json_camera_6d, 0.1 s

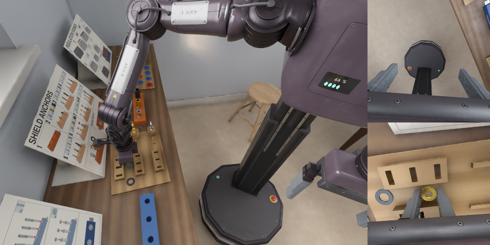R -224 162 790, -5 66 75, -22 -74 64, 28. L 259 149 347, -5 66 75, -92 -32 23, 110. Base. Camera 730, 5 -66 -75
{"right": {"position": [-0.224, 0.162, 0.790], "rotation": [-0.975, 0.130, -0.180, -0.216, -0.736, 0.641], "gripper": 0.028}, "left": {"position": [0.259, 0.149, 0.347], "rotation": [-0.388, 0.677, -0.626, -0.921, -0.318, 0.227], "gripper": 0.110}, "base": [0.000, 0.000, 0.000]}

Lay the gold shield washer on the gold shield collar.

{"right": {"position": [-0.224, 0.161, 0.790], "rotation": [-0.975, 0.129, -0.180, -0.216, -0.736, 0.641], "gripper": 0.001}, "left": {"position": [0.258, 0.149, 0.347], "rotation": [-0.388, 0.676, -0.626, -0.921, -0.319, 0.226], "gripper": 0.110}, "base": [0.000, 0.000, 0.000]}
